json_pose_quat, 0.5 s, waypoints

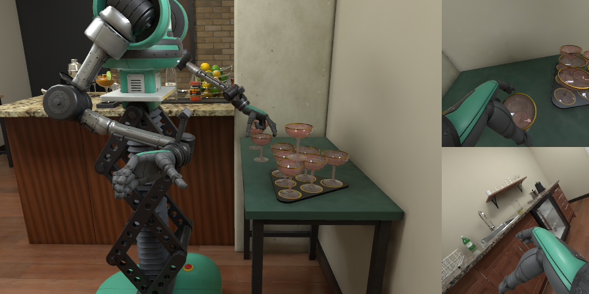R 119 -543 215, 31 -93 -20, -92 -34 17, 96, tips 15 -12 123, 21 106 124, 4 106 125, -13 107 122, -28 104 102. L 402 231 115, 9 -45 -89, -98 -19 0, 96, tips 15 12 123, 24 -105 124, 6 -106 125, -10 -41 66, -21 -40 59. Base. Camera 271 -1140 465, -3 96 -28, 100 3 -1
{"right": {"position": [0.119, -0.543, 0.215], "rotation": [0.413, 0.664, -0.397, 0.480], "gripper": 0.096, "thumb": [0.015, -0.012, 0.123], "index": [0.021, 0.106, 0.124], "middle": [0.004, 0.106, 0.125], "ring": [-0.013, 0.107, 0.122], "little": [-0.028, 0.104, 0.102]}, "left": {"position": [0.402, 0.231, 0.115], "rotation": [0.149, 0.751, -0.617, 0.182], "gripper": 0.096, "thumb": [0.015, 0.012, 0.123], "index": [0.024, -0.105, 0.124], "middle": [0.006, -0.106, 0.125], "ring": [-0.010, -0.041, 0.066], "little": [-0.021, -0.040, 0.059]}, "base": [0.000, 0.000, 0.000]}

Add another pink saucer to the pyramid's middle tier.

{"right": {"position": [0.119, -0.543, 0.216]}, "left": {"position": [0.402, 0.230, 0.105], "gripper": 0.070, "thumb": [0.015, -0.004, 0.125], "index": [0.023, -0.094, 0.126], "middle": [0.006, -0.098, 0.126], "ring": [-0.010, -0.041, 0.065], "little": [-0.022, -0.040, 0.058]}}
